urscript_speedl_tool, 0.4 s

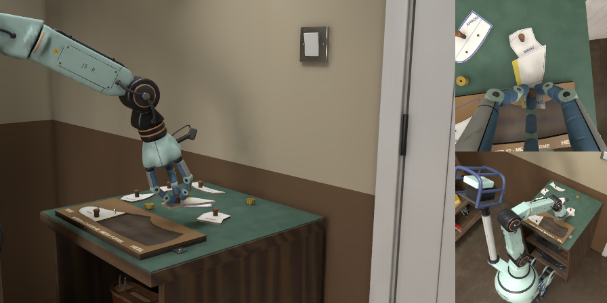R -115 332 1208, 29 94 19, 10 17 -98, 10, tips 0 -13 146, 12 7 146, -11 7 146. Base. Camera 414, 0 19 98, 100 0 0

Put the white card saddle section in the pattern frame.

speedl(in_tool([-0.204, -0.036, -0.061, 0.02, -0.03, -0.08]), a=5)
rq_move(255)
set_thumb([0.000, 0.000, 0.000])
set_index([0.000, 0.000, 0.000])
set_middle([0.000, 0.000, 0.000])
set_base([0.000, 0.000, 0.000])
